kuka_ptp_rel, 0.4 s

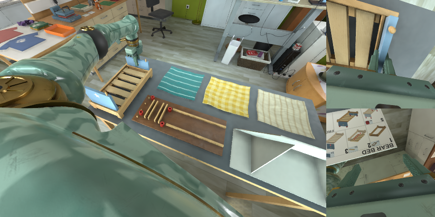R joints 141 38 -141 70 -111 130 -51, 475 -429 385, -20 -27 -94, 32 -93 20, 110. L joints 80 49 -86 30 120 -94 113, 522 575 89, 1 0 -100, 97 24 1, 11. Torso joints 420. Base. Head 37 56. Camera 94 40 545, 45 34 -83, 60 -80 0

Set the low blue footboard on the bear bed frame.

R: PTP_REL {A1 0.15, A2 0.22, A3 -0.04, A4 0.23, A5 -0.05, A6 -0.04, A7 0.04}
L: PTP_REL {A1 0.55, A2 1.49, A3 -0.13, A4 3.00, A5 -0.14, A6 -0.57, A7 1.83}
L: GRIP(0.0)
